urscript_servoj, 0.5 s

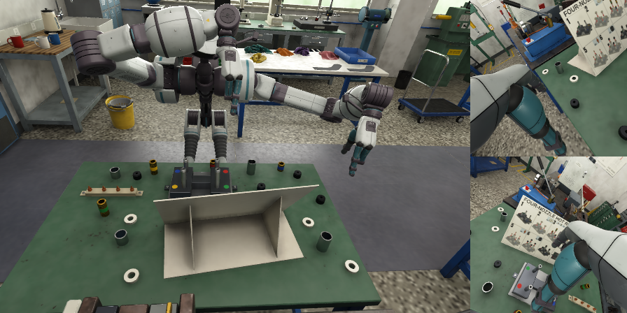R joints 156 21 -75 111 86 -104 89, 593 102 348, 0 0 -100, 100 0 0, 85, tips 21 -14 152, 22 129 153, 9 55 93. L joints 67 74 1 102 87 -85 6, 678 540 164, -1 -16 -99, -98 20 -2, 83, tips 21 14 152, 22 -126 154, 8 -54 93. Torso joints 250. Base. Camera 1422 32 717, -81 9 -58, 7 100 6
servoj([2.7152, 0.3592, -1.3053, 1.9449, 1.5069, -1.8199, 1.5581]) # right
rq_move(72) # right
set_thumb([0.021, -0.014, 0.152]) # right
set_index([0.022, 0.129, 0.153]) # right
set_middle([0.009, 0.055, 0.093]) # right
servoj([1.1746, 1.2879, 0.0193, 1.7798, 1.5227, -1.4804, 0.1118]) # left
rq_move(76) # left
set_thumb([0.021, 0.014, 0.152]) # left
set_index([0.022, -0.126, 0.154]) # left
set_middle([0.008, -0.054, 0.093]) # left
set_torso([0.250])
set_base([0.000, 0.000, 0.0000])

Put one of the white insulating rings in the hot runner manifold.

servoj([2.7145, 0.3598, -1.3050, 1.9458, 1.5070, -1.8193, 1.5588]) # right
rq_move(71) # right
servoj([1.3601, 1.2783, -0.1964, 1.7539, 1.4937, -1.4526, 0.0867]) # left
rq_move(75) # left
set_index([0.022, -0.130, 0.153]) # left
set_middle([0.008, -0.055, 0.093]) # left
set_base([0.000, 0.000, -0.0002])
